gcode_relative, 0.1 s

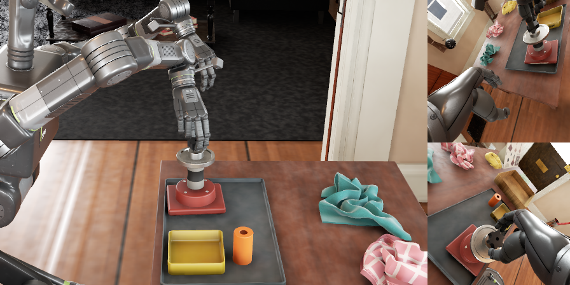R 500 -47 195, 0 1 -100, 39 -92 0, 48, tips 15 15 124, 24 78 125, 6 78 125, -10 40 66, -21 39 59. L 479 234 239, 0 0 -100, -77 64 0, 56, tips 15 -11 124, 24 -82 126, 7 -82 125, -10 -40 66, -21 -39 59. Base. Camera 591 -1506 945, -3 89 -46, 100 4 2

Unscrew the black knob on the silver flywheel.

T1 G91 G1 X0.0 Y0.0 Z0.0 A0.1 B0.1 C-5.3 S30.4
T1 M100 (thumb) 0.0 5.0 0.0
T1 M100 (index) 0.0 -6.0 0.0
T1 M100 (middle) 0.0 -5.0 0.0
T2 G91 G1 X0.0 Y0.0 Z0.0 A0.0 B0.0 C0.0 S56.1
